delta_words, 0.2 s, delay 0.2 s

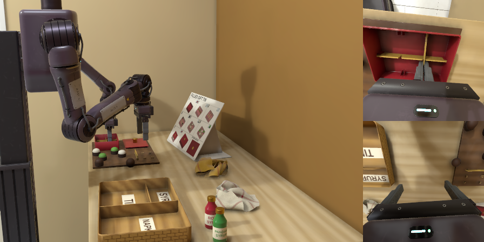R -162 389 1655, 0 100 0, -28 0 96, 110. L -386 539 2159, 1 100 0, -22 0 98, 2. Base. Camera 573, 0 20 98, 100 1 0

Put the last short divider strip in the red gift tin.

R right 0 tipaway 0 L right 1 tipaway 0 open 22 B500500500
